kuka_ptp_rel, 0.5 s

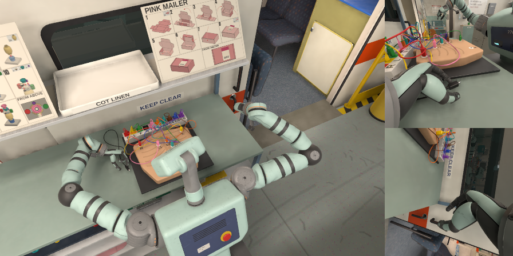R joints 132 130 -74 132 108 -83 12, 478 -431 180, 38 -57 -73, 84 54 3, 16, tips 12 19 104, 13 59 105, 6 37 62. L joints 112 71 -92 75 -57 111 98, 534 209 20, -69 -10 -72, -13 99 -1, 16, tips 13 -19 104, 13 -58 105, 5 -36 62. Torso joints 58. Base. Camera -221 177 1096, 58 -27 -76, -44 -90 -2

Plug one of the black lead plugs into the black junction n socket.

R: PTP_REL {A1 -0.01, A2 -0.07, A3 0.12, A4 0.10, A5 0.03, A6 -0.12, A7 0.21}
R: GRIP(16.9)
L: PTP_REL {A1 0.00, A2 0.25, A3 0.00, A4 0.11, A5 -0.09, A6 0.16, A7 -0.16}
L: GRIP(15.2)
L: SET_index({index_x -1.7, index_y 0.8, index_z -0.2})
